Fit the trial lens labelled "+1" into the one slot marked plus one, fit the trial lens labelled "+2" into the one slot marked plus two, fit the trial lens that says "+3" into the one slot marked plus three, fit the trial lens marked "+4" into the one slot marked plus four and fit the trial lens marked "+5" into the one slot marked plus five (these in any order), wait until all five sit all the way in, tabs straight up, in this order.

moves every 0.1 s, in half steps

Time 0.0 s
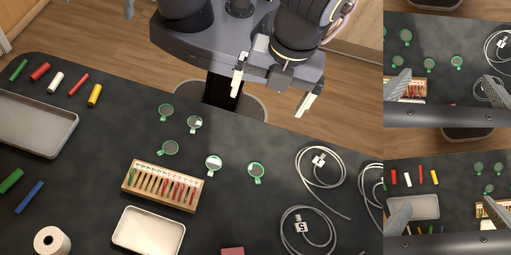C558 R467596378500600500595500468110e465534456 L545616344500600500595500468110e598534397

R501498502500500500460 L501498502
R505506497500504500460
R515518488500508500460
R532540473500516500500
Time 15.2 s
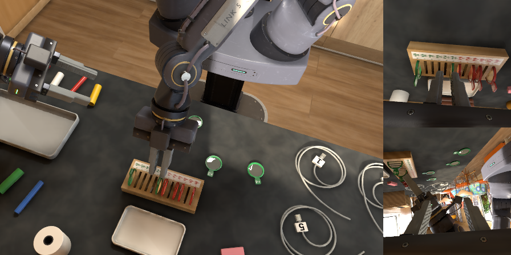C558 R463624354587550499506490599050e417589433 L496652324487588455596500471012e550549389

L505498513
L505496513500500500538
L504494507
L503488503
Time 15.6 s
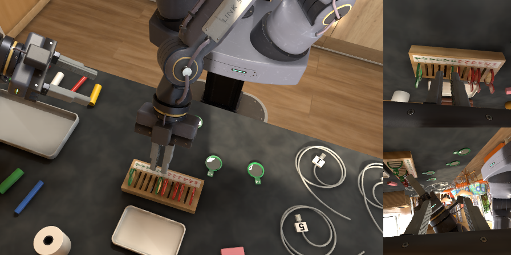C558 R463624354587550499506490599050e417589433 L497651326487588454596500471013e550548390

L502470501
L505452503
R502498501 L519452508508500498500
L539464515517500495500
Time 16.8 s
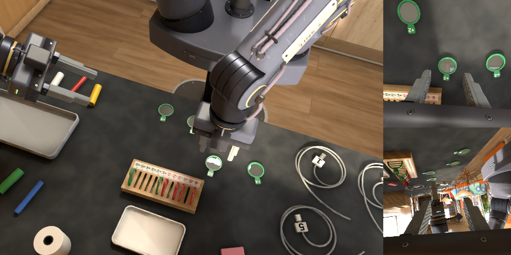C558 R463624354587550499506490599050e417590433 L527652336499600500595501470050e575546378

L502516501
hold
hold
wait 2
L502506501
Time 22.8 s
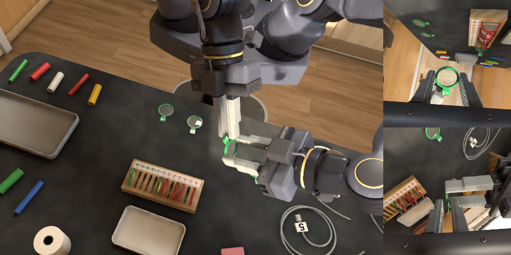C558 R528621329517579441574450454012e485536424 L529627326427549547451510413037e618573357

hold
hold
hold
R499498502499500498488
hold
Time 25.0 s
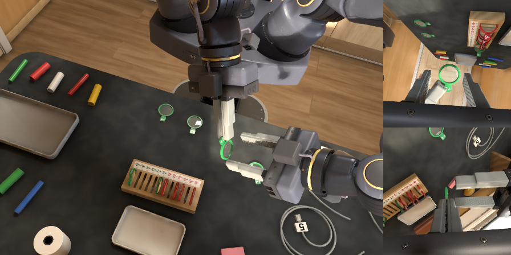C558 R525622329514580442576454455001e485537424 L532625324428551547452512413050e619572358

R402528499507482544500 L521506503519476462500
R384532497511478549500 L520516511527460443500
R377534495513478550500 L521524517532448432500
R392534491512480545500 L523526519531438428500
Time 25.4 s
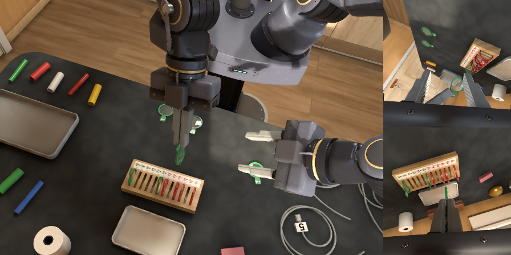C558 R504629328496585448592484465001e481539421 L537628325438567540484539409050e615562363

R422536485511486532500 L523528519527432429500
R454542483506492517500 L525526516522426432500
R476550486 L527526516518422433500
R491554490 L527524516510418437500
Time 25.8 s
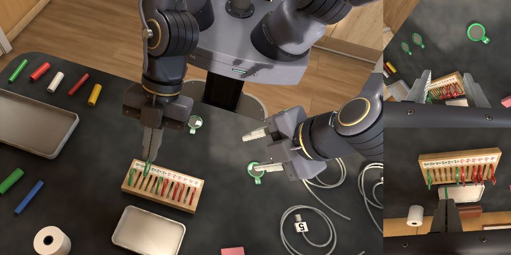C558 R492638324486587452596500472001e480542414 L542634329459587526550545426050e607550372

R499552496 L527524518505414441500
R501538502499500502500 L527522518498412447500
R501524504 L527524516496412452500
R501510502500500500500 L524530514491418459500
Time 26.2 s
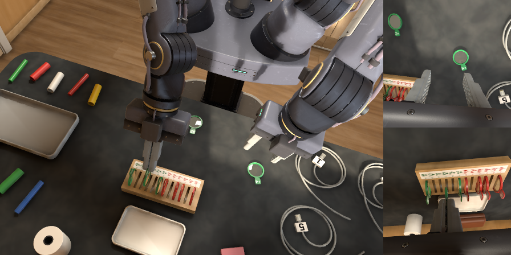C558 R492646324485586452596501472001e484545409 L547640332485598509595517473050e597542380

L520542511488434470500
L513554509491454480500
L505558505495478489500
L502548501499492496500
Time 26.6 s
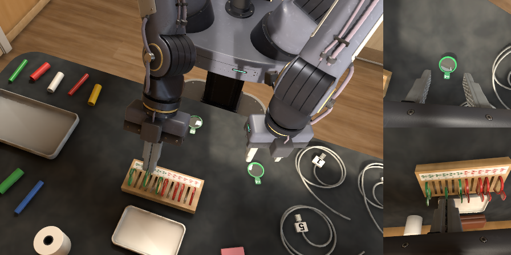C558 R492647323486587452596500472001e484545409 L550650333499600500600501506050e589542380

L501530502
L501512502
hold
hold
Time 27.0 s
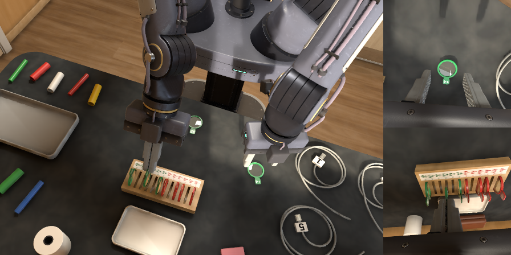C558 R492647323486587452596500472001e484545409 L550654333499600500600501507050e588543378

hold
L501504502498500499500
R502500501 L501514502
R502504501 L501528502e495514481
R502508501 L501538502
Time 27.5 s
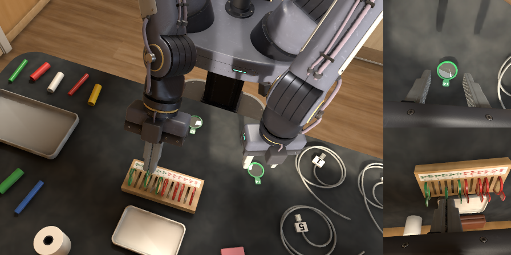C558 R492647323486587452596500472001e484545409 L550657333500600499600500507050e587544377

R501508502 L501536502
R501506502 L499528502
L500514500
hold
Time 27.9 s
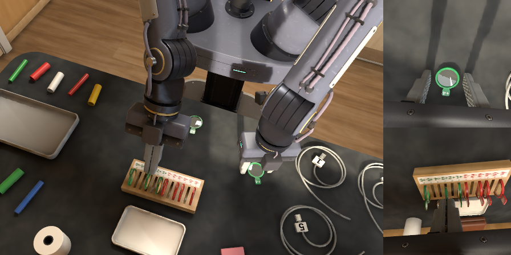C558 R492649323486587452596500472001e485546408 L550663333500600500600500507050e585547374

L500498500
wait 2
R499502502 L501500502500500500480
R499506502
R499512502
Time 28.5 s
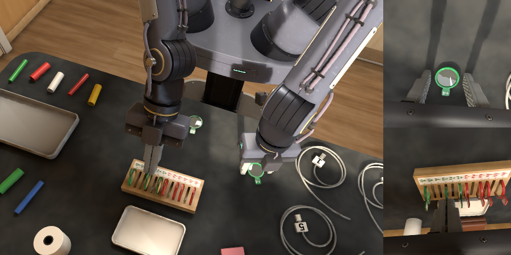C558 R492650323486587452596500472001e485546408 L550663333500600499600500507048e585547373

R501514502
R501514502
R501508502500500500514
R501504502500500500511 L501498502500500500492
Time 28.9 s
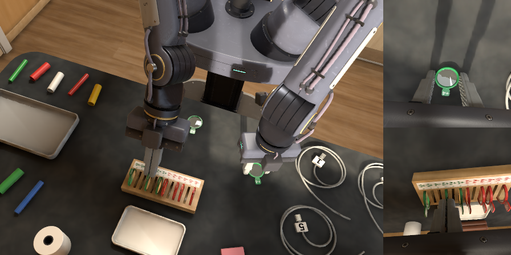C558 R492652323486587452596500472001e486547406 L550663333500600499600500507037e585547373

hold
hold
hold
hold
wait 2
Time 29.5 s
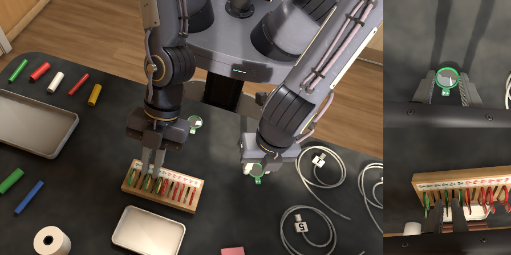C558 R492653323486587452596500472012e486547406 L550663333500600500600500507037e585547373

R499494502 L499484502
R499486502 L499466502
R501464502 L499436502500502500500
R504442501 L498414501501508504500
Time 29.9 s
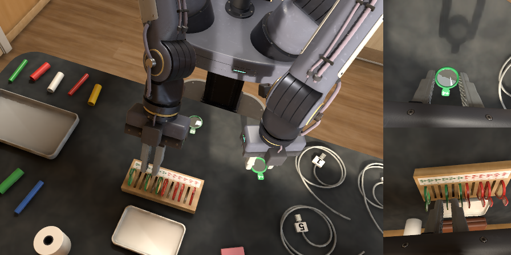C558 R492648323486587452596500472012e485546408 L550654333500600499600500506037e587544377

R516426504498502492500 L492408500505524511500
R532420510499506482500 L485420498509544520500
R560418517502510467500 L476442494512566530500
R589420522504514451500 L469464494511580541500
